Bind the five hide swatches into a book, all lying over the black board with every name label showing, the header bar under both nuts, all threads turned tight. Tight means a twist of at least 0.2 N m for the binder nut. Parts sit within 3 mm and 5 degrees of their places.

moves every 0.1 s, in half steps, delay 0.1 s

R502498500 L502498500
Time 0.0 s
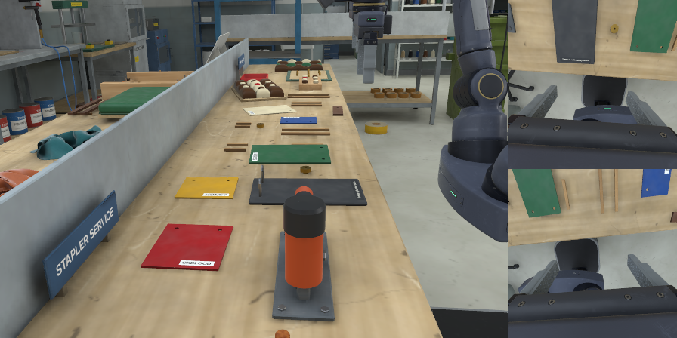C519 R572535583500600500512500599110e648484602 L557541496500600500513500599110e624483455

B504502500
B516506501
R500500498 B531513503
B543518504
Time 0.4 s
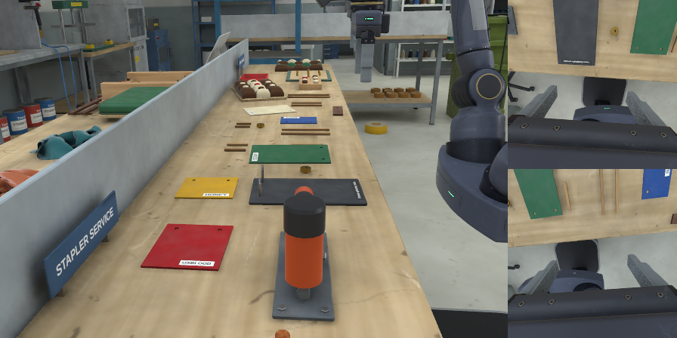C519 R567535581500600500512500599110e641484600 L552540494500600500512500599110e618483454

B551522504
L498502496 B552522504
B549520504
B539516503
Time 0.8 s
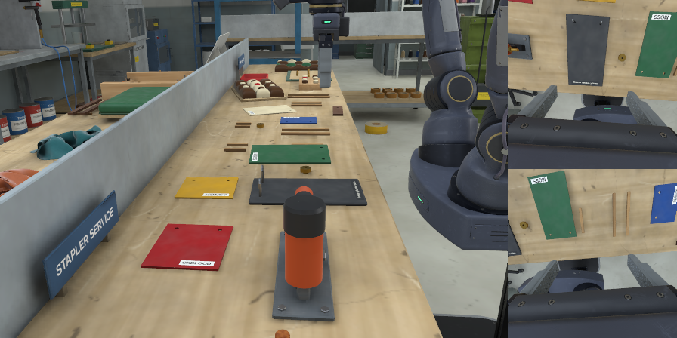C519 R543535573501600500511500599110e619484594 L529541486500600500511500599110e598483447

B525510502
B510504501
hold
hold
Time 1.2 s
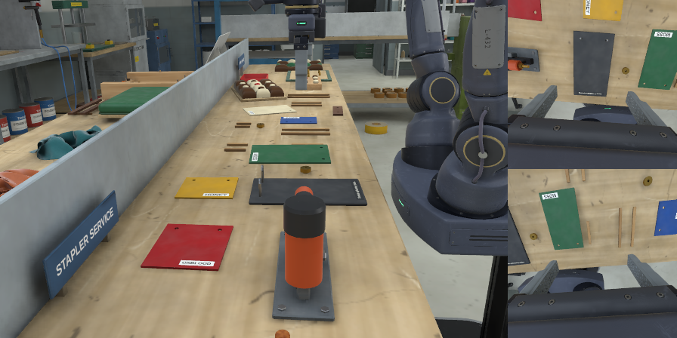C519 R537535571500600500510500599110e612484592 L524540484500600500511500599110e592483444

hold
hold
hold
hold
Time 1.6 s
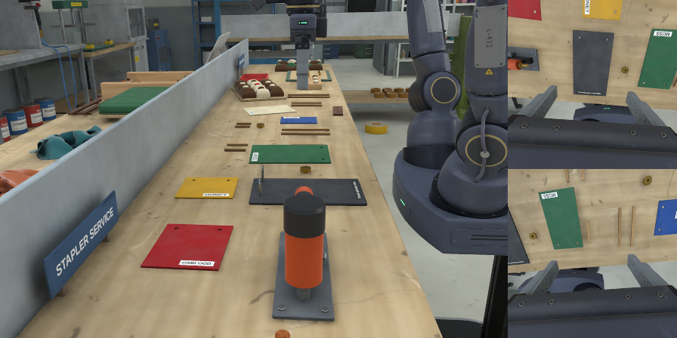C519 R536535571500600500510500599110e612484592 L523541484500600500511500599110e591483445

R506506496500500500460 L498504510500514500460
R508514490500500500460 L490512524500532500460
R510522486502500500460 L482520536502550500460
R512526482 L479524544502562500500
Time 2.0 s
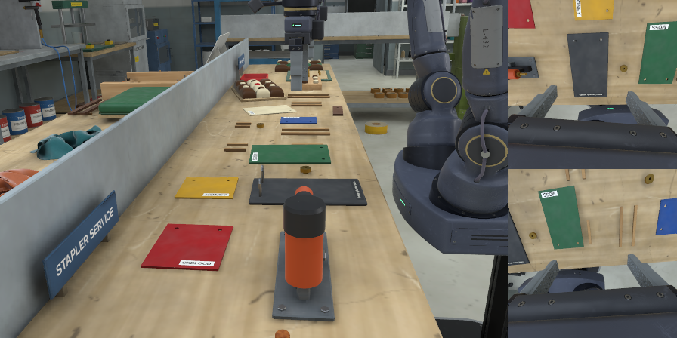C519 R537538570500600500510500599110e612484592 L521543488500600500530500595108e588483447

R514530480 L479526548502566502460
R514530482502498500460 L479526550502568502460
R516530482502498500460 L479526550502568502460
R514530480502500500460 L477526548502568502460
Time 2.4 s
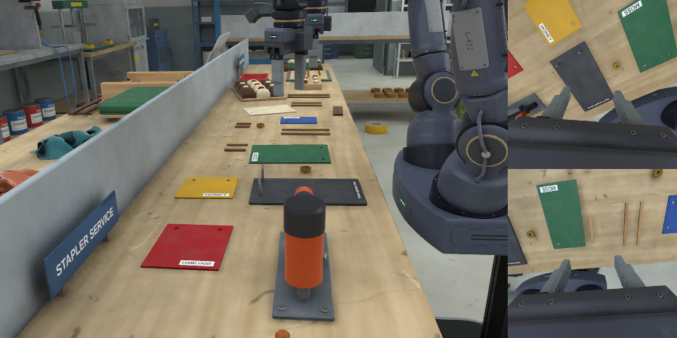C519 R540544566500600502510498600055e613484592 L517548498500600501571499571053e580485452

R514530480502500500461 L477526550502568502463
R514528480 L477526548504566502500
R516530482 L475526548504568502500
R518530486502500500500 L475526542502568502500
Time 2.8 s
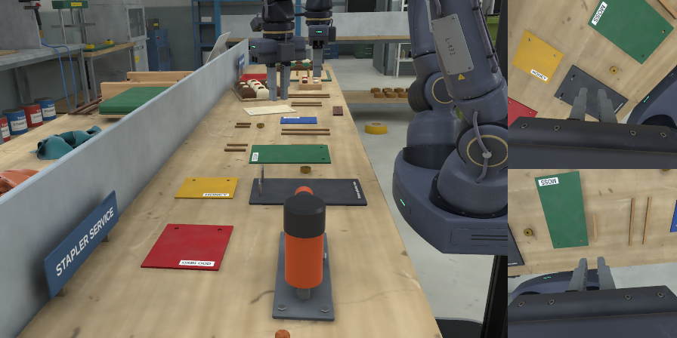C519 R542551562501600503510497599016e613483592 L512554509501600503595498530016e571489456

R522530488 L471526542502570504500
R524530490502498500500 L467526538502568504500
R526528490 L467526538502566504500
R526530488 L467526542502568504500
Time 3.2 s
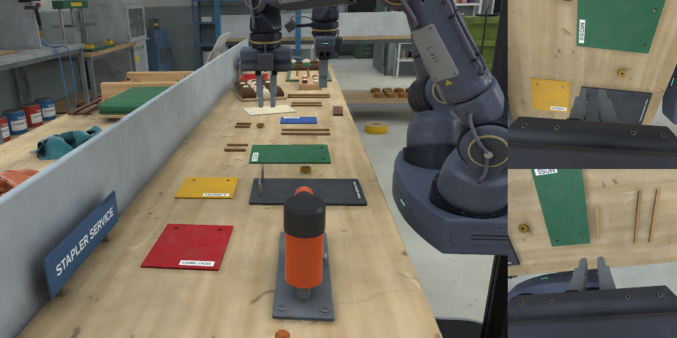C519 R546557560501600504509496600016e615483592 L505560517501600504598500482016e562494462

R524530484502500500500 L467526546502570504500
R522530480 L469526550502568504500
R520530476502500500500 L471528552504568504500
R518530476502500500500 L475526554504568504500
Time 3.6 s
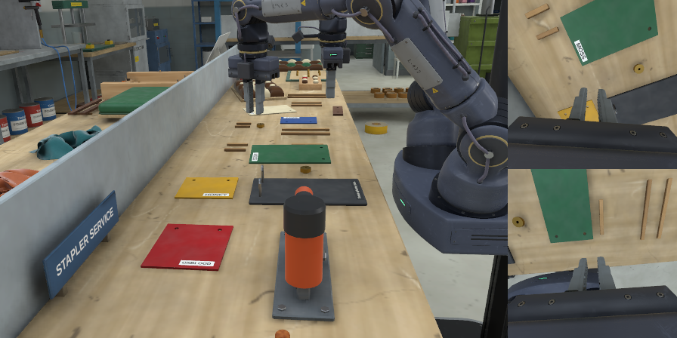C519 R551564556501600506509494599016e615483591 L498565528501600506578503437016e552502469

R514530474502498500500 L479526554502568504500
R512530472502498500500 L481526556502570506500
R506530472 L483526556502568506500
R504532474502500500500 L487526554502568506500
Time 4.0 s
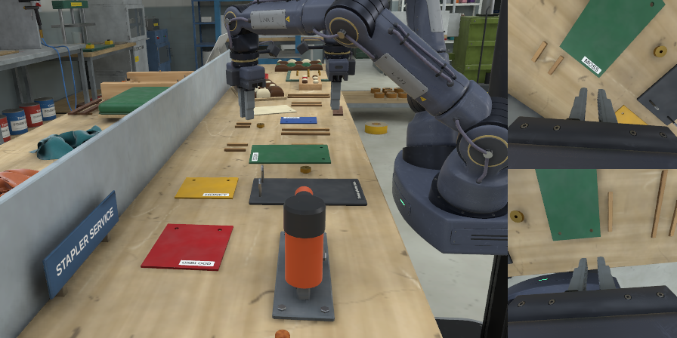C519 R552570550501600507508493599016e611483590 L494571539501600507540506408016e546510477

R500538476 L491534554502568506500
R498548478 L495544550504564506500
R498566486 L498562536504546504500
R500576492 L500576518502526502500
